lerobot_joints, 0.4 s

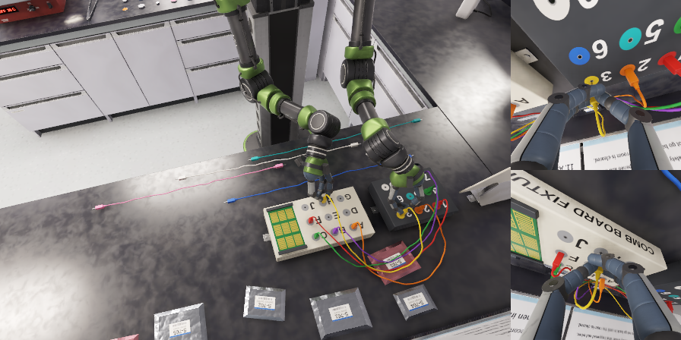R joints -24 11 99 131 75 90, 634 -80 85, 51 9 -85, -49 85 -21, 0, tips 0 -5 144, 12 -2 143, -12 14 147. L joints -15 25 78 129 72 96, 740 153 87, 52 2 -85, 32 92 22, 0, tips 0 7 144, 12 4 141, -12 -12 146. Torso joints 653. Base. Camera 973 -334 920, -51 7 -86, 24 97 -6
{"right_j1.pos": -24.2, "right_j2.pos": 10.8, "right_j3.pos": 98.6, "right_j4.pos": 131.5, "right_j5.pos": 75.4, "right_j6.pos": 89.8, "right_grip.pos": 0, "right_thumb_x.pos": 0.0, "right_thumb_y.pos": -4.9, "right_thumb_z.pos": 144.1, "right_index_x.pos": 11.5, "right_index_y.pos": -2.5, "right_index_z.pos": 142.6, "right_middle_x.pos": -11.5, "right_middle_y.pos": 14.5, "right_middle_z.pos": 146.6, "left_j1.pos": -14.8, "left_j2.pos": 25.3, "left_j3.pos": 77.7, "left_j4.pos": 128.8, "left_j5.pos": 72.0, "left_j6.pos": 95.9, "left_grip.pos": 0, "left_thumb_x.pos": 0.0, "left_thumb_y.pos": 6.6, "left_thumb_z.pos": 143.7, "left_index_x.pos": 11.5, "left_index_y.pos": 3.8, "left_index_z.pos": 141.0, "left_middle_x.pos": -11.5, "left_middle_y.pos": -12.3, "left_middle_z.pos": 145.5, "t1.pos": 652.9, "forward.pos": 0.0, "left.pos": 0.0, "turn_left.pos": 0.0}

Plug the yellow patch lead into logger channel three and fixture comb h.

{"right_j1.pos": -24.1, "right_j2.pos": 10.9, "right_j3.pos": 98.4, "right_j4.pos": 131.5, "right_j5.pos": 75.3, "right_j6.pos": 89.9, "right_grip.pos": 0, "right_thumb_x.pos": 0.0, "right_thumb_y.pos": 22.0, "right_thumb_z.pos": 126.2, "right_index_x.pos": 11.5, "right_index_y.pos": -17.4, "right_index_z.pos": 133.3, "right_middle_x.pos": -11.5, "right_middle_y.pos": -16.5, "right_middle_z.pos": 129.6, "left_j1.pos": -14.8, "left_j2.pos": 25.5, "left_j3.pos": 78.6, "left_j4.pos": 129.2, "left_j5.pos": 73.0, "left_j6.pos": 94.7, "left_grip.pos": 0, "left_thumb_x.pos": 0.0, "left_thumb_y.pos": -18.2, "left_thumb_z.pos": 128.3, "left_index_x.pos": 11.5, "left_index_y.pos": 15.6, "left_index_z.pos": 133.6, "left_middle_x.pos": -11.5, "left_middle_y.pos": 18.7, "left_middle_z.pos": 127.5, "t1.pos": 652.5, "forward.pos": 0.0, "left.pos": 0.0, "turn_left.pos": 0.0}
